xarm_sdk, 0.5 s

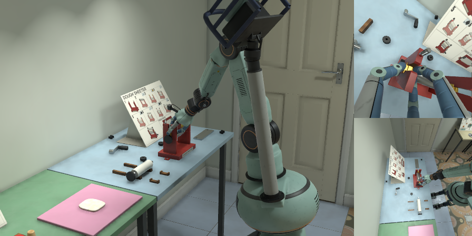R 416 -218 137, 64 -17 -75, -21 -98 4, 12, tips 0 -26 148, 6 5 146, -7 5 146. Base. Camera -243 1690 835, 30 -91 -30, -95 -31 -1
arm.set_servo_cartesian([416.0, -217.8, 137.2, 176.8, -41.6, -9.8])
arm.set_gripper_position(73)
arm.move_thumb(0.0, -25.7, 147.9)
arm.move_index(6.1, 4.7, 145.9)
arm.move_middle(-7.4, 5.0, 146.1)
base.move(0.0, 0.0, 0.0)

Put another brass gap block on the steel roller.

arm.set_servo_cartesian([416.2, -217.7, 137.8, 176.8, -41.7, -9.9])
arm.set_gripper_position(89)
arm.move_thumb(0.0, -31.2, 146.7)
arm.move_index(8.1, 1.7, 146.9)
arm.move_middle(-7.4, 4.0, 147.1)
